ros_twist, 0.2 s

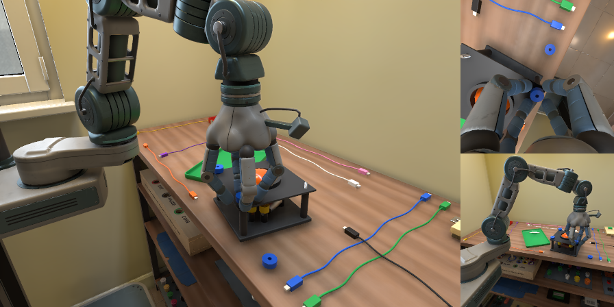R 335 -449 97, 0 0 -100, -90 44 0, 32, tips 0 -25 157, 25 0 157, 0 25 158, -25 0 158. Base. Camera 95 -787 345, 50 78 -38, 83 -55 -3

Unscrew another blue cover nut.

twist: {linear: {x: 0.000, y: 0.000, z: -0.002}, angular: {x: 0.02, y: -0.02, z: -0.24}}
gripper: {position: 0.032}
thumb: {thumb_x: 0.000, thumb_y: 0.000, thumb_z: 0.000}
index: {index_x: 0.000, index_y: 0.000, index_z: 0.000}
middle: {middle_x: 0.000, middle_y: 0.000, middle_z: 0.000}
ring: {ring_x: 0.000, ring_y: 0.000, ring_z: 0.000}
cmd_vel: {linear: {x: 0.000, y: 0.000}, angular: {z: 0.00}}
